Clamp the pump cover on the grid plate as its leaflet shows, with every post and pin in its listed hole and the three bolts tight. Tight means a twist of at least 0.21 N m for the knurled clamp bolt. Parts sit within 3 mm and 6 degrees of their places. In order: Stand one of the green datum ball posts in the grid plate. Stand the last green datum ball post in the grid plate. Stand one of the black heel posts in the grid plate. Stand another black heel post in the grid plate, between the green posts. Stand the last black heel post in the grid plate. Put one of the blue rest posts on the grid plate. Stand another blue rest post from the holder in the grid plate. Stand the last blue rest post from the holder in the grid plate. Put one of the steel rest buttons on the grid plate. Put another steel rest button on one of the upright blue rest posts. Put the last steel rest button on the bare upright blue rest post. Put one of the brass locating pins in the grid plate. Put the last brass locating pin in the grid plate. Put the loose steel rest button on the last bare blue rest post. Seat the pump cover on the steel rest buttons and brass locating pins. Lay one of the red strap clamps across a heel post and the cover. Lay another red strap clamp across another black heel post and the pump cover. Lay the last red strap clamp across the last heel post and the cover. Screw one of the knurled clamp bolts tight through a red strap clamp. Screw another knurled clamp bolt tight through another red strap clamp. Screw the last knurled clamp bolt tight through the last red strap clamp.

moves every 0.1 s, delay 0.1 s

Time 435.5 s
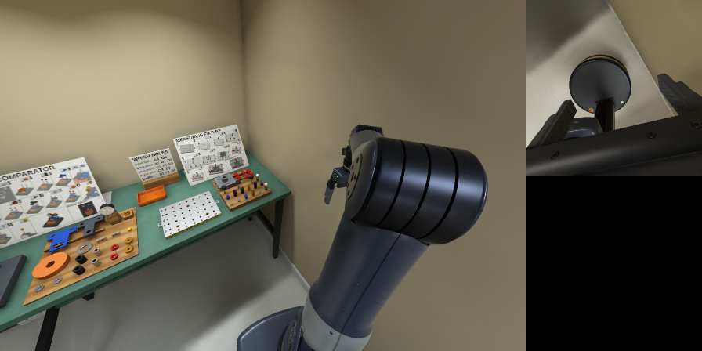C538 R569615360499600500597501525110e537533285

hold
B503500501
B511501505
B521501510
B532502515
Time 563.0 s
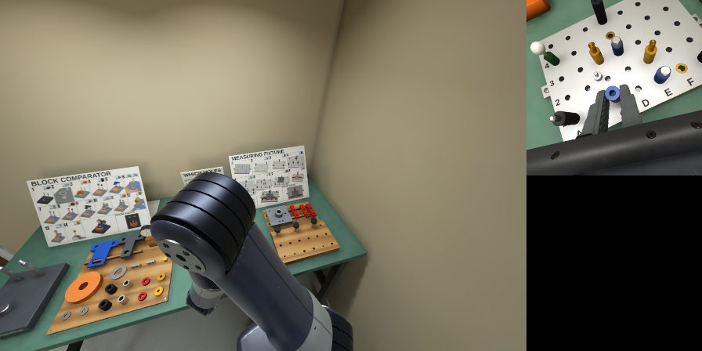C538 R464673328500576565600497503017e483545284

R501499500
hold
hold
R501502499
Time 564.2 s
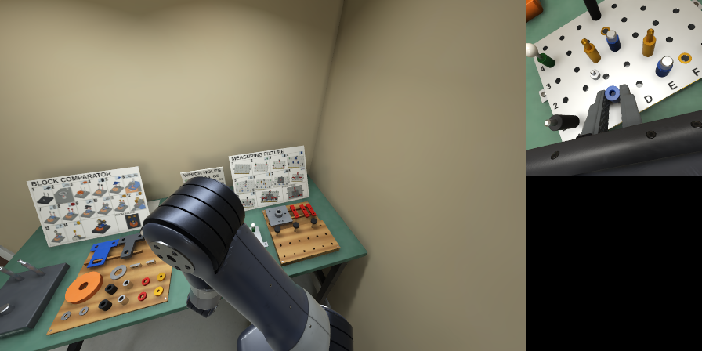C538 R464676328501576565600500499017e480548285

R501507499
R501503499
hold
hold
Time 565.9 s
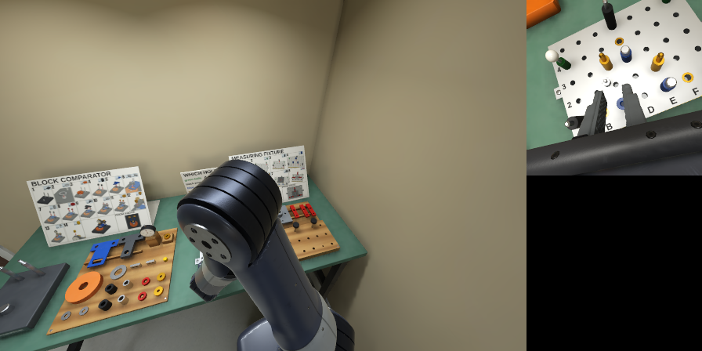C538 R461668332492580559599500513023e491541284

R491513517497490500500
R496511509498495501500
hold
hold
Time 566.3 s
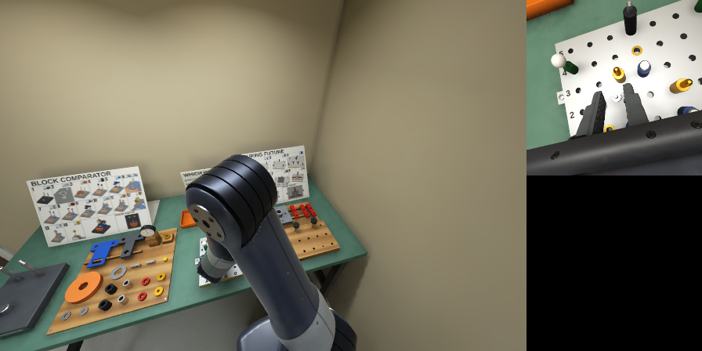C538 R458673339486582555597500525026e490544292

hold
hold
R501500500
hold
hold
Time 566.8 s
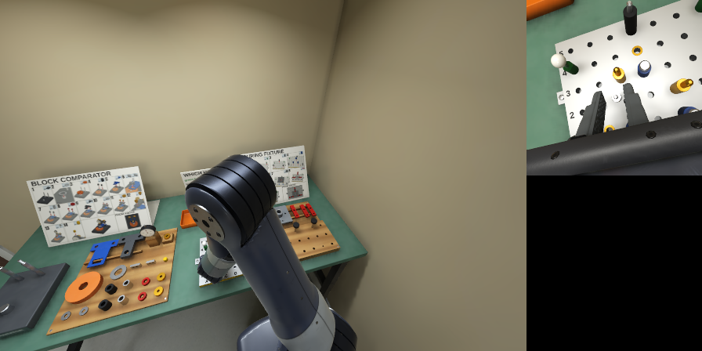C538 R458673339485582555597500525026e490544292

hold
R500506500
R500512499500499500500
R500514499
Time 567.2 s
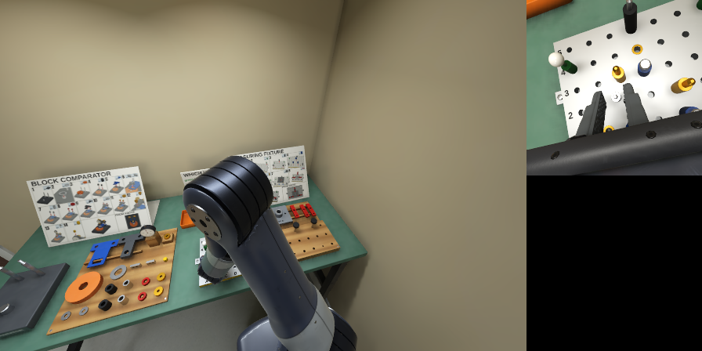C538 R458674339485582555597500525026e489545293

R501512499
R501507500
R500503500
R501501500
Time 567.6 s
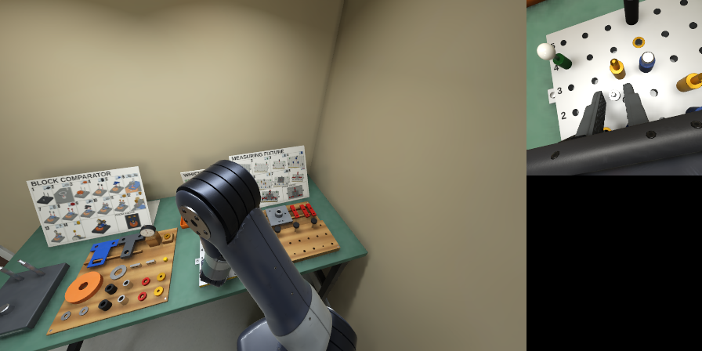C538 R458679339485582555597500526026e485548295

R501500500
hold
R501500500500500500474
hold
hold
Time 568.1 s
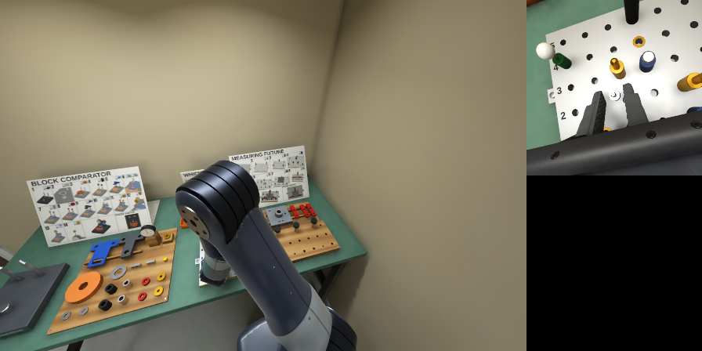C538 R458679339485582555597500526021e484548295

hold
hold
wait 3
R501491500
R501482500
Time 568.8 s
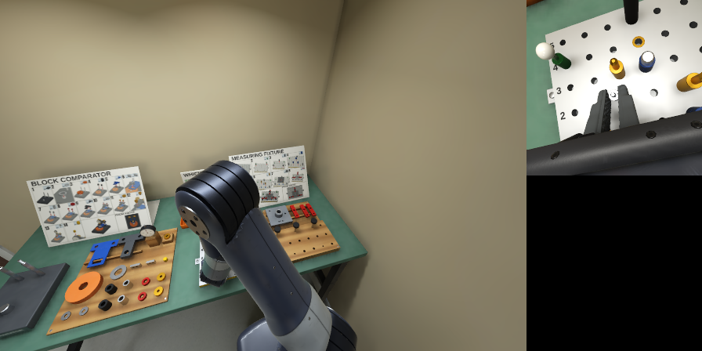C538 R458679339485582555597500526013e484548295

R502478499497501499500
R502478498493501497500
R502479498491500497500
R499481497490500497500
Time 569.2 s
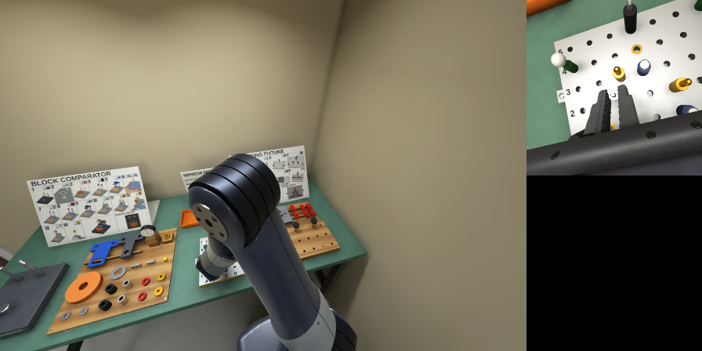C538 R458671338487585551597499525013e493542291

R493486494488500497500
R488491491486500497500
R487492489486500497500
R485492488485499496500
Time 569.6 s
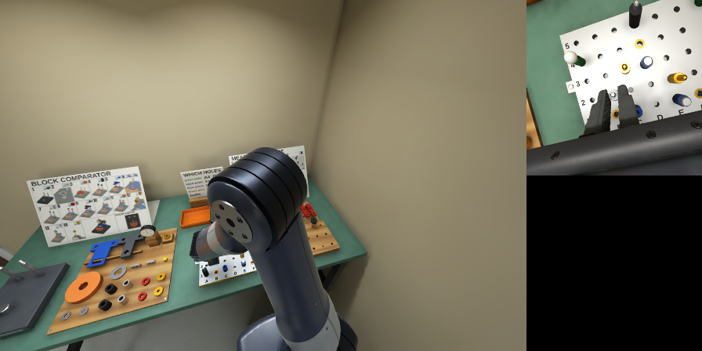C538 R455664336491593536597500525013e499539288

R477496484480499495500
R467500478474500493500
R461503474470500493500
R461505474470500493500
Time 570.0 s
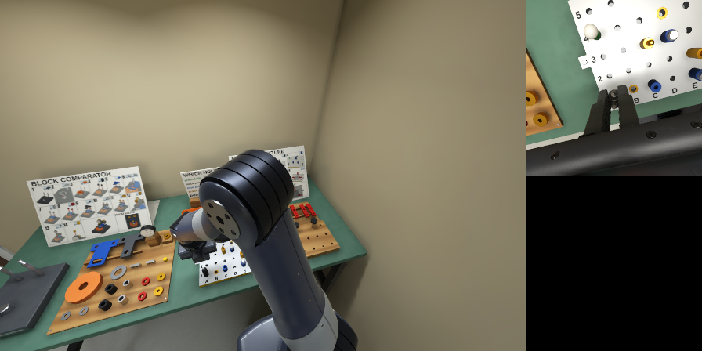C538 R444662329499600508597499525013e494542292

R465512475469500492500
R471519478470500492500
R482527485473500493500
R495532491477500495500
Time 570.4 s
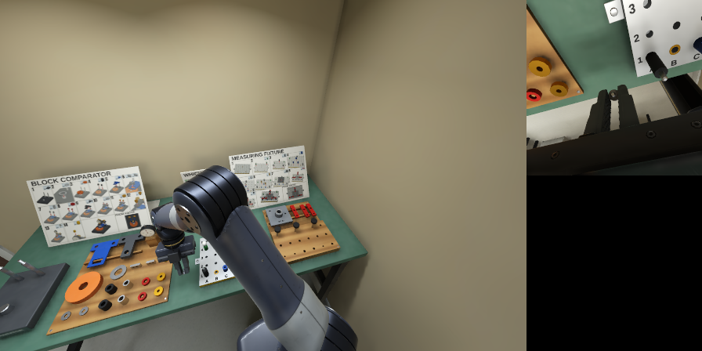C538 R429667318510593464597500526013e477558303

R501530496486501497500
R502523499
R502512499
R502504499
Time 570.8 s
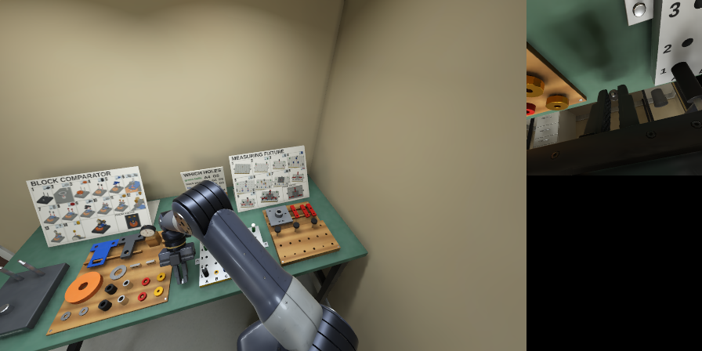C538 R427679316514582444597500525013e469572312

hold
hold
R501503500
R501507500
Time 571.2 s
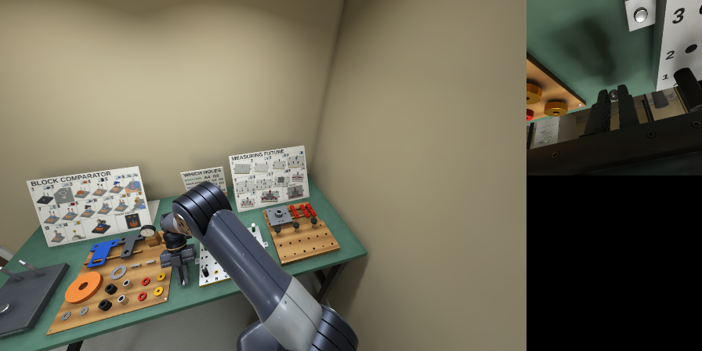C538 R427680316514582445597500525013e468573312

R501508500
R501507500500500500500
hold
R501501499500500500510
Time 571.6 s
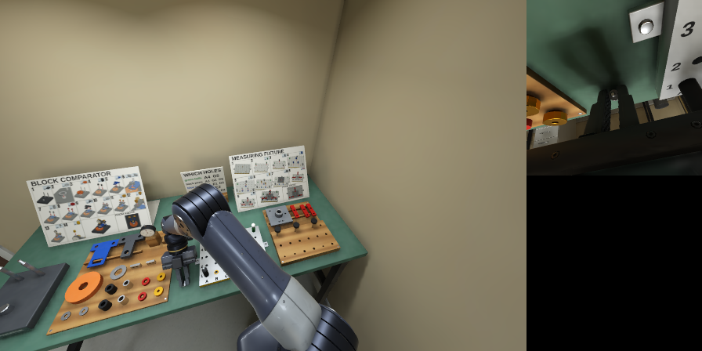C538 R427684316515582444597500525013e467575313

hold
hold
R502500500
hold
hold
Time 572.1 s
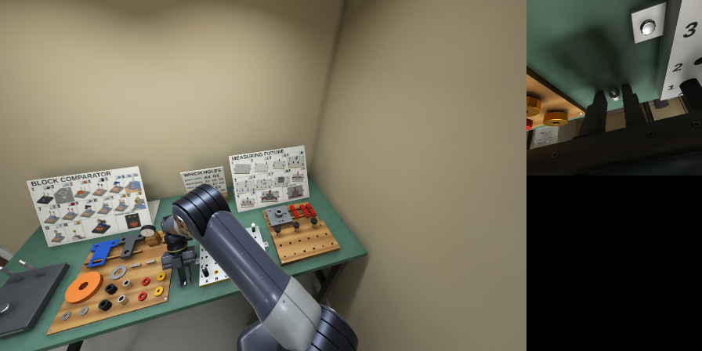C538 R427684316514582444597500525022e467575313

R501492500503500501500
R501486501508500502504
R500486503518499505500
R499490504527499508500
R500492503532500509500
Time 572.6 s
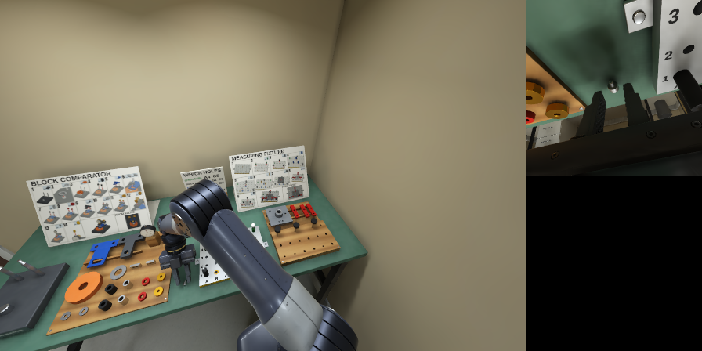C538 R427680317512589456597500526026e470568308

R501493502533500509500
R501495500533500509500
R501497499531500508500
R501497498528499508500
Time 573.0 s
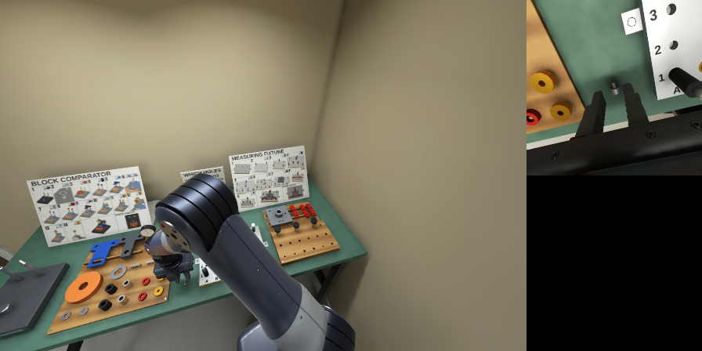C538 R427678318499600503597500526026e476553293

R500498498525499507500
R501499498523500507500
R500499499523500507500
R501499499523500506500
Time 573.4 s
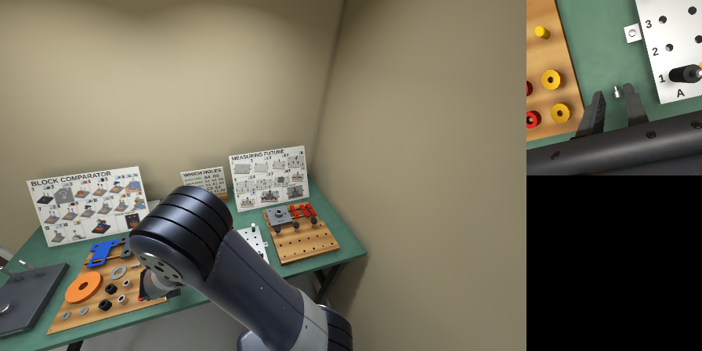C538 R427677317489591540596500527026e476551282

R500500499523500507500
R499502500523500507500
R499502500519500506500
R500501500510500504500
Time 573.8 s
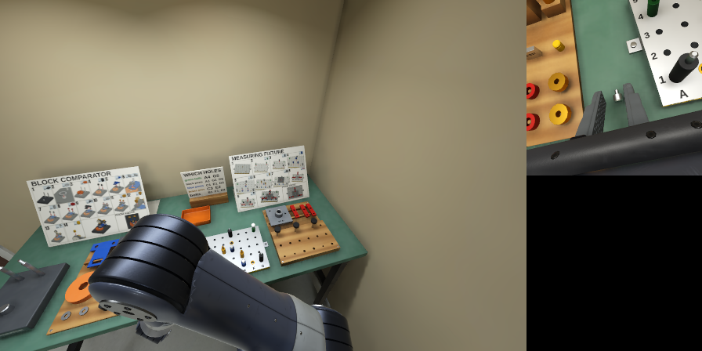C538 R427678317481571567596499528026e467556274

R501500501
hold
hold
R502505502500501500500
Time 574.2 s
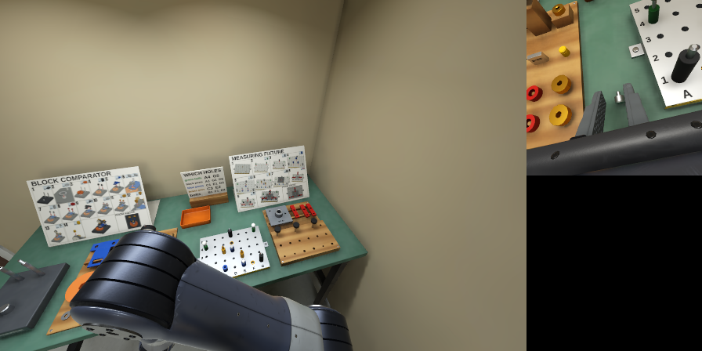C538 R427678317479564573596500528026e464559272

R503510503
R502511502
R501508501
R501506500
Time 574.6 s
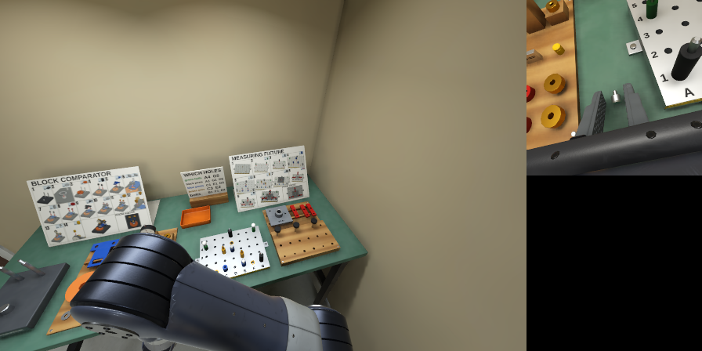C538 R428682318480564574596500527026e462562273

R501503500
hold
hold
R501500500500500500474
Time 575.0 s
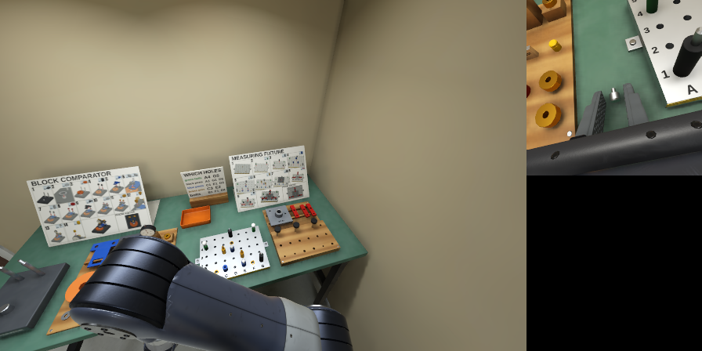C538 R428684318480564574596500527026e461563273

hold
hold
R500499500
hold
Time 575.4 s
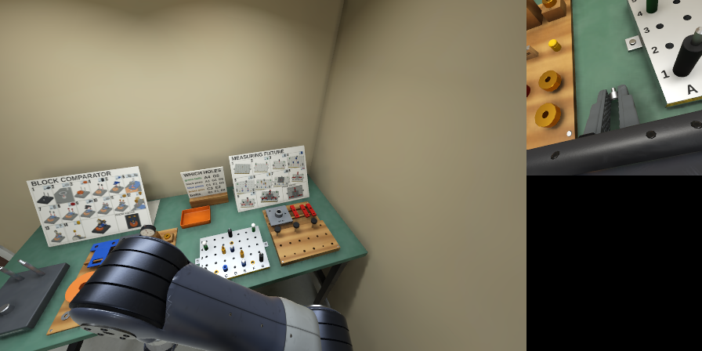C538 R428684318480564574596500527013e460563273

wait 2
R501490500
R501480500499500499500
R502471500495500497500
R504467499490500493500
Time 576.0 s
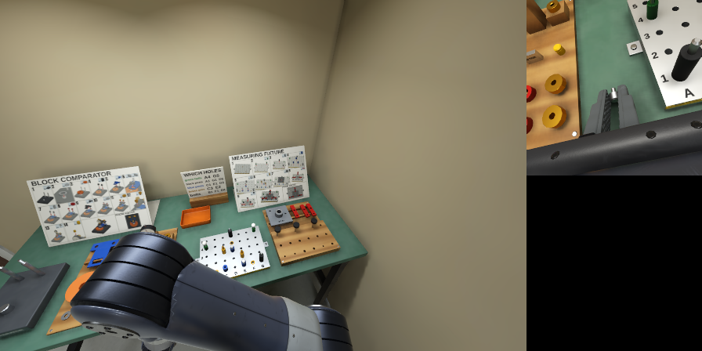C538 R427680318480565573596500527013e464560273

R506469499485499490500
R508474500481498488500
R513479502478497487500
R521485506477496486500
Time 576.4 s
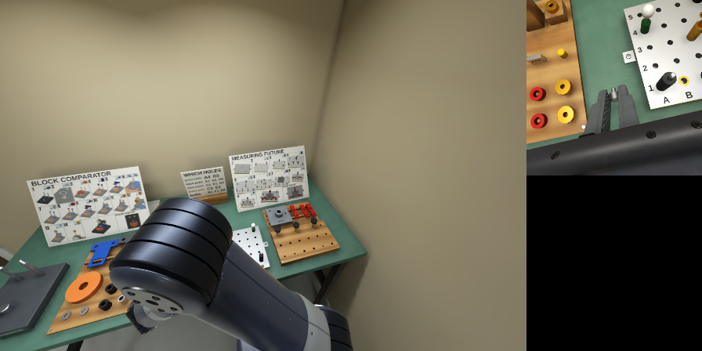C538 R429667317489581558595493529013e480547276

R527489510475495486500
R532494512473495486500
R535497512471495486500
R536498511470495486500
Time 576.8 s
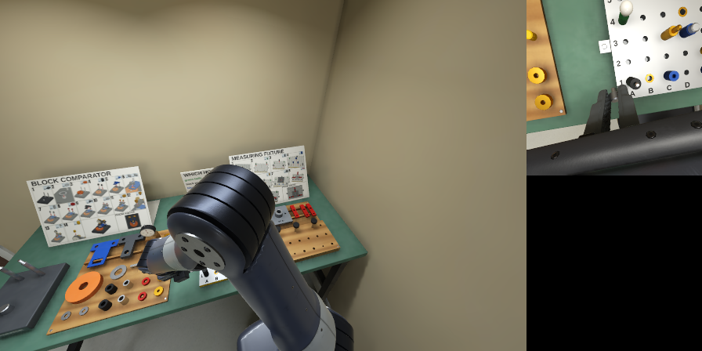C538 R440662321504597524591487539013e490542284

R536498511470495487500
R537500512470494487500
R535504512470494488500
R529512509470495488500
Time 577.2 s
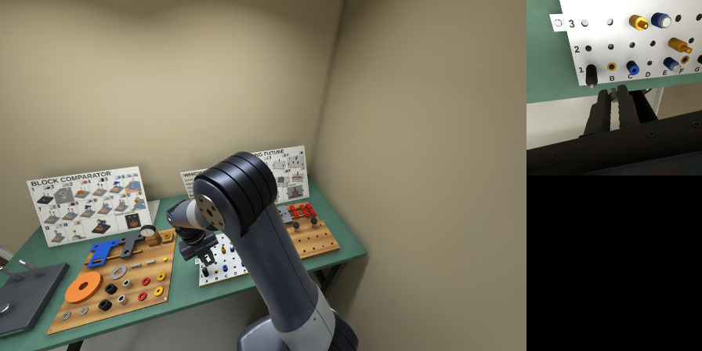C538 R455661326522596481585490552013e490546299

R522519506473496490500
R513522502483498494500
R505518500493499497500
R502510499
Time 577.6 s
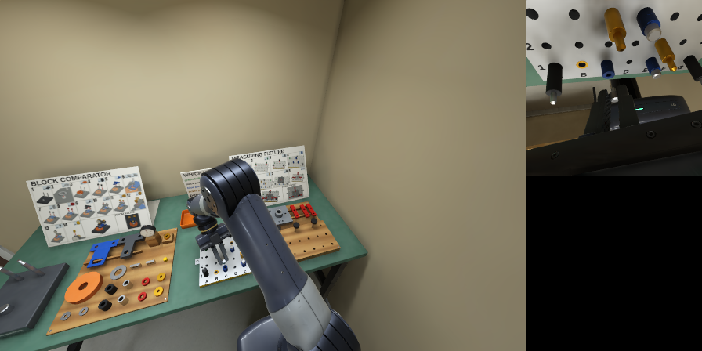C538 R464668329536578449581500558013e484561315

hold
hold
hold
hold
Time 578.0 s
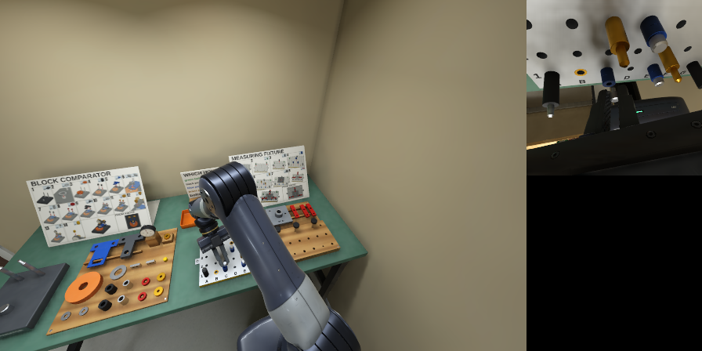C538 R464671329537577449581500559013e482563317

R499500498
R498501497499500500500
hold
R501501499
R501502499
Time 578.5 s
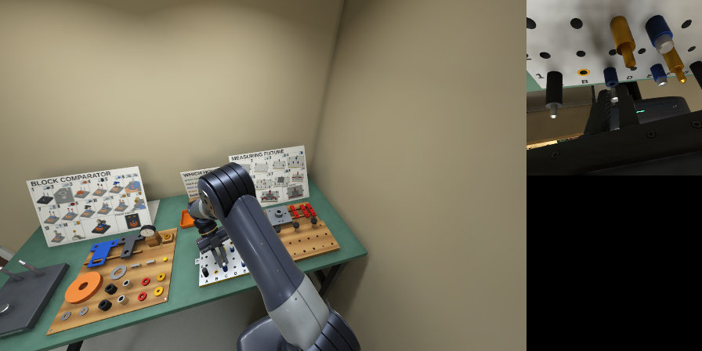C538 R463671328538577448581500559013e482564317

R501503499
R501503500
R501503500
R501503500
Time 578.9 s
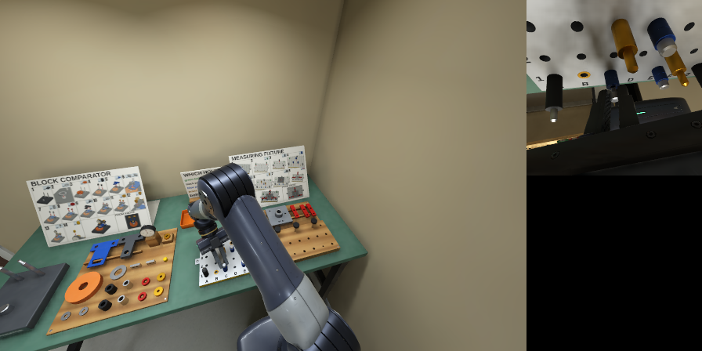C538 R463672328538577448581500559013e481564318

R501503499
R501502499
R501502499
hold
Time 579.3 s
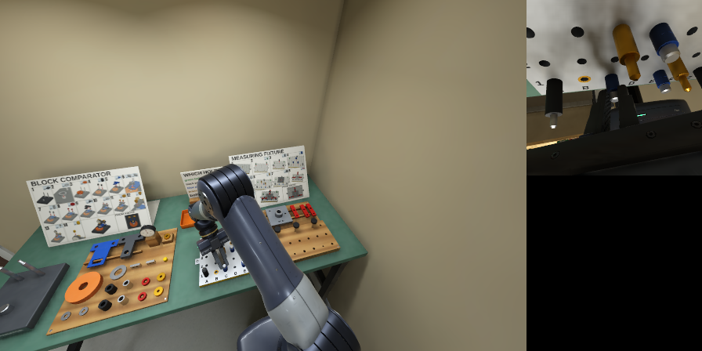C538 R463674328537577448581500559013e481565318

hold
R501501500500500501510
R501501500500500501506
R502499499
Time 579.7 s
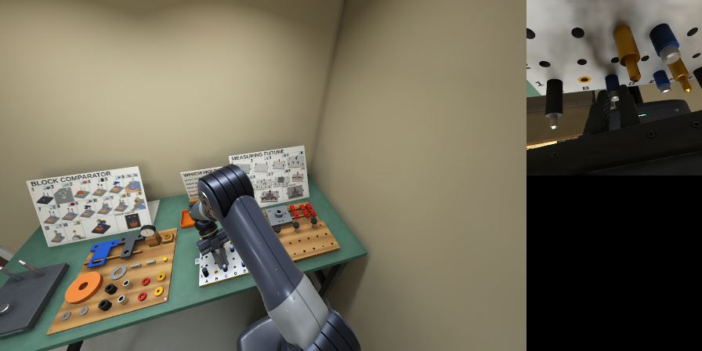C538 R463674328537577448581501559019e481565318

R501490499
R502480501501501500500
R508474508504502501500
R516475517507503502500
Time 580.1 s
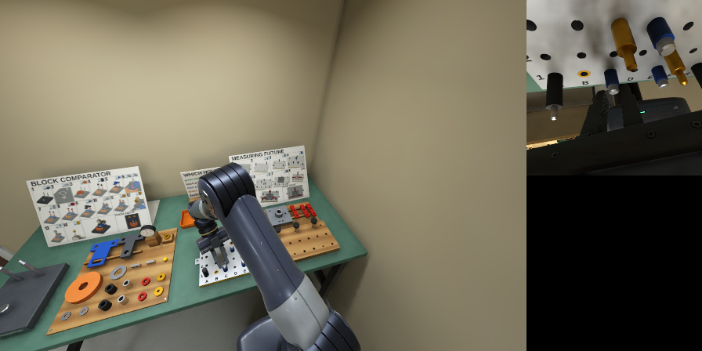C538 R463670328537577448581501558019e482563317

R524482526509504503500
R529491532510504504533
R532497535510504504500
R532499536510505503500
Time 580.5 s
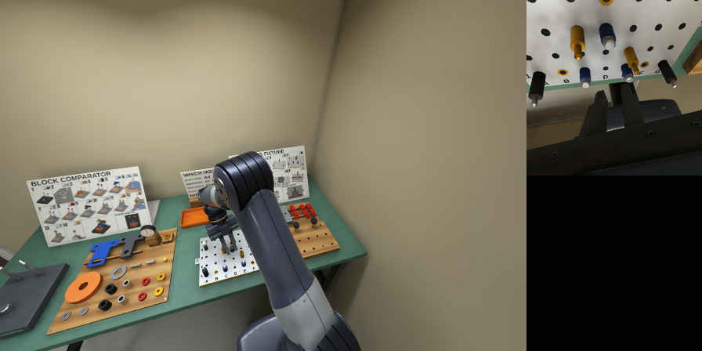C538 R472663339531585456584497554025e492555316

R531499536510505503500
R531500535510504504500
R531500535510505504500
R531499535510505504500
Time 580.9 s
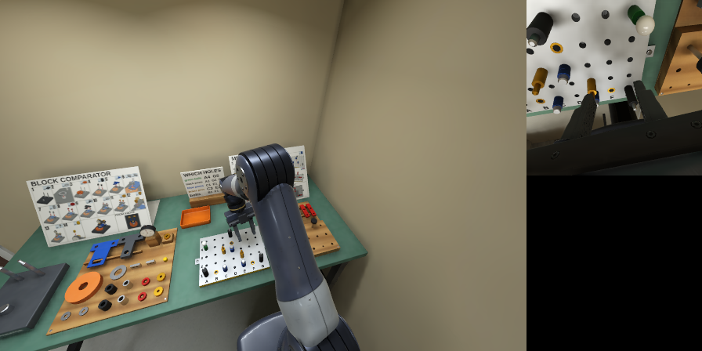C538 R485663355523592467588495547052e502552318

R531499536510505504500
R531499536509505505500
R530499535509505505500
R531499535510505505500
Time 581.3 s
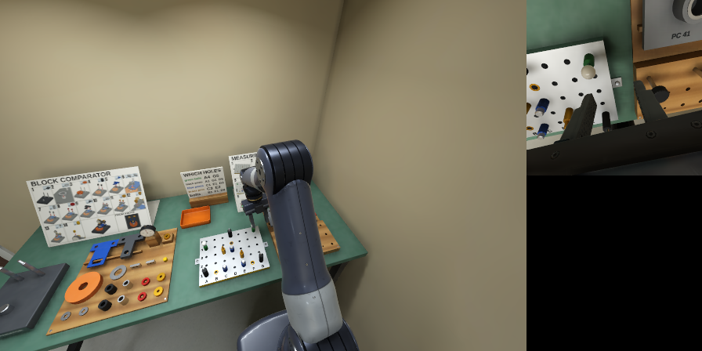C538 R498663371514597479592495539052e511552321

R531499535509505505500
R530500535509505505500
R528503533508505504500
R525507529508505504500
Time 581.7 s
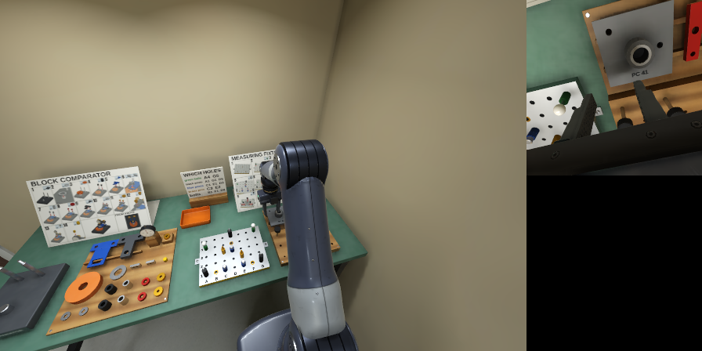C538 R511663386505599491595498531052e520553325

R517512519506503503500
R509513510504502502500
R503509503
R501503500
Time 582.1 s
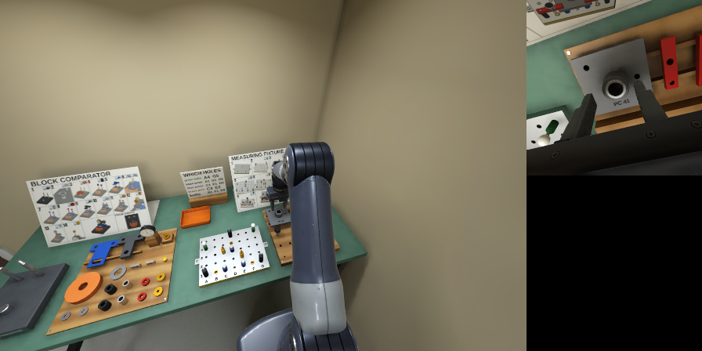C538 R519668396500600499597500526052e524556329

hold
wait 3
R500499498
hold
hold
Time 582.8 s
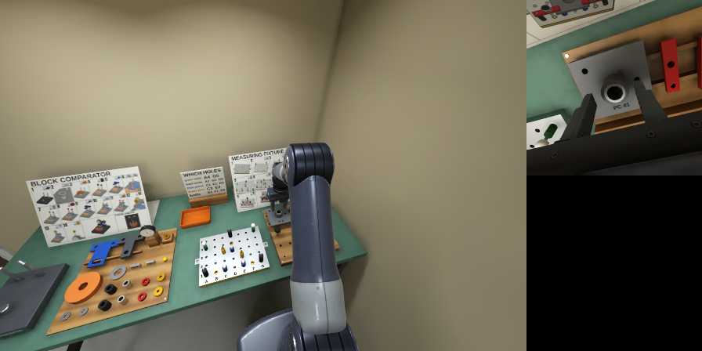C538 R519669396500600500597500525052e525557330

hold
R501507497
R501515494
R501517495
R500515497
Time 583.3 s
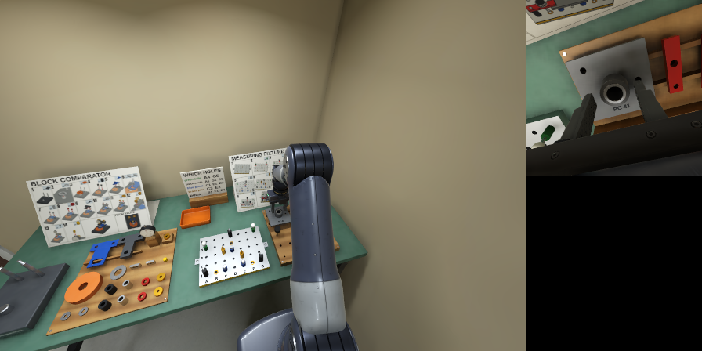C538 R519672395500600500597500525052e525557330

R500509499
R500504500
hold
hold
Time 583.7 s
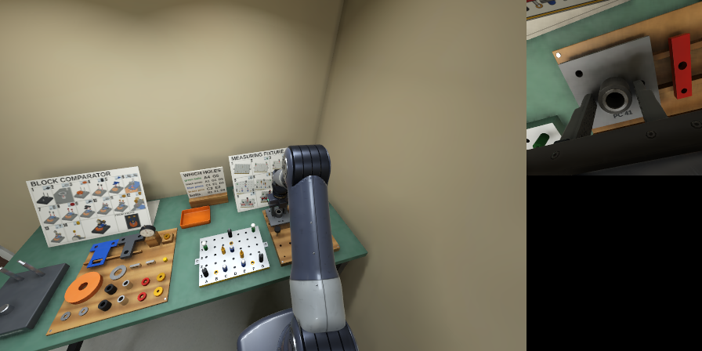C538 R519676394500600500597500525052e524559332

R501499499500500500460
R501499499500500500460
R501499499500500500460
R500499499500500500460
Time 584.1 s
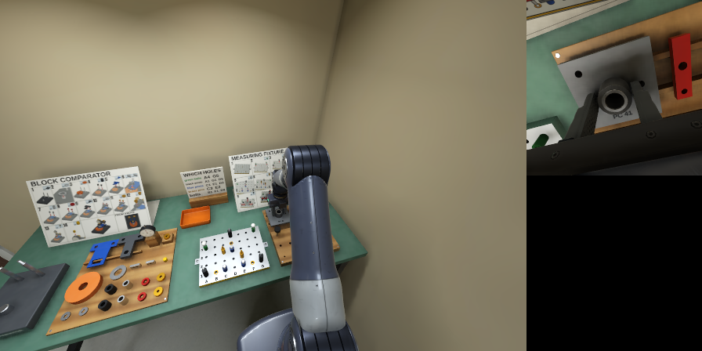C538 R519676394500600500597500525040e524559332

hold
hold
R500488499
R499476498
R495464494
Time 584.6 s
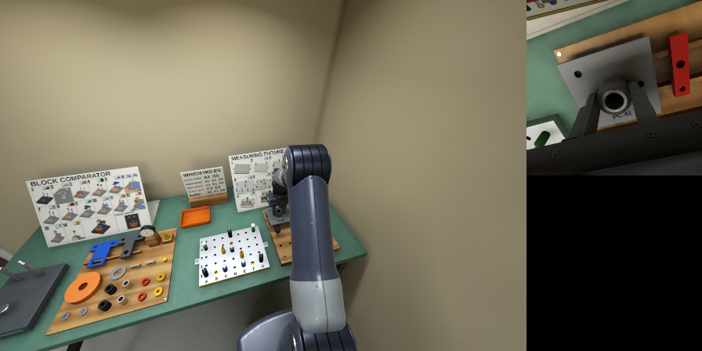C538 R519674394500600499597500525040e524559332

R490460486
R480466476
R471477467
R467487463
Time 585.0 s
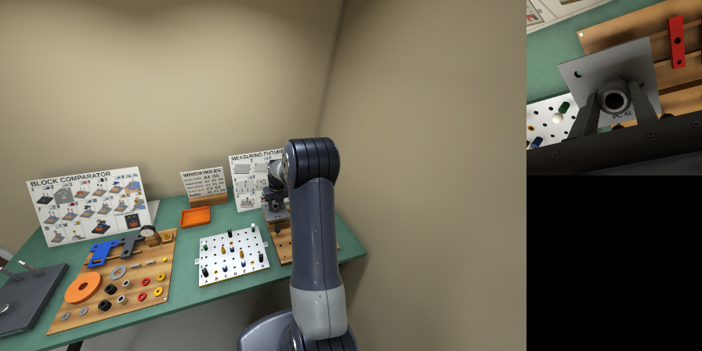C538 R512659387500600500597500525040e523550322

R466493461
R466497461
R465499460
R465499461
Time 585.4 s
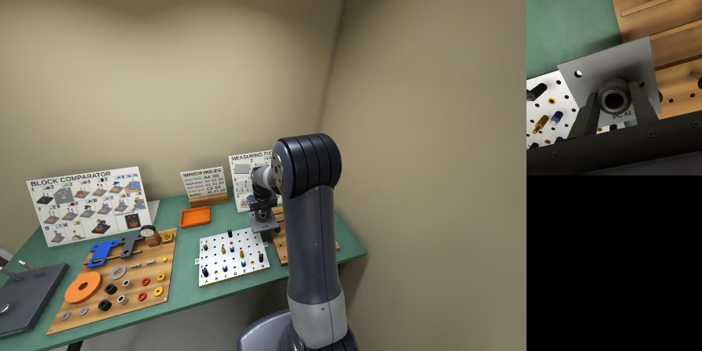C538 R497657370500600500597500525040e517543310

R466499461
R466500462
R466501461499500501500
R468501463
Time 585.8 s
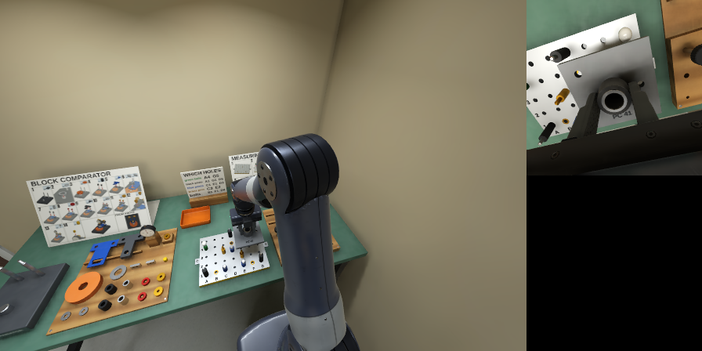C538 R482658353500600500597500525040e512540301

R471503467
R477506474
R485508483
R493506491
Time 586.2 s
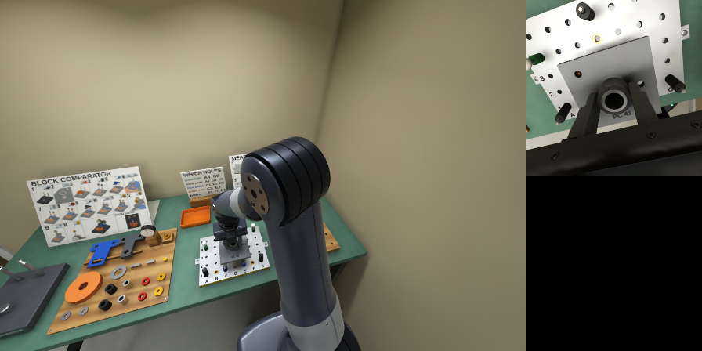C538 R471660341500600499597500525040e507539296

hold
hold
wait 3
R501499501
hold
